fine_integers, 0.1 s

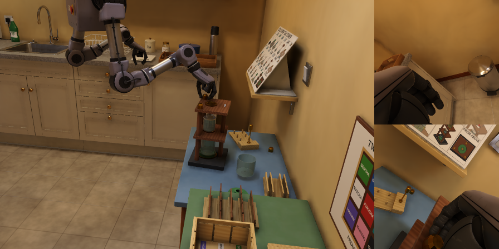R 432 -387 303, -1 -1 -100, 77 -64 0, 25, tips 15 26 124, 22 67 126, 5 65 124, -12 43 56, -28 40 51. L 347 285 320, 2 5 -100, -100 2 -2, 31, tips 15 -24 125, 23 -70 125, 5 -69 125, -11 -40 66, -27 -37 59. Base. Camera -352 -1622 792, 45 80 -40, 88 -47 5
43192,-38686,30298,28399,13391,-124,2455,1537,2635,12429,2221,6659,12550,500,6521,12440,-1177,4294,5629,-2763,3962,5119,34659,28478,32038,-21627,22066,290,3056,1496,-2394,12469,2250,-6966,12545,500,-6933,12479,-1130,-4001,6576,-2701,-3739,5910,0,0,0

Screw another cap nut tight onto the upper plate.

43221,-38579,30298,24612,19574,-28,2445,1541,2666,12428,2206,6605,12486,500,6615,12437,-1184,4148,5948,-2769,3890,5462,34646,28433,32026,-21622,22053,297,3085,1499,-2385,12468,2262,-6883,12543,500,-6936,12476,-1156,-4059,6537,-2738,-3719,5837,-2,3,1
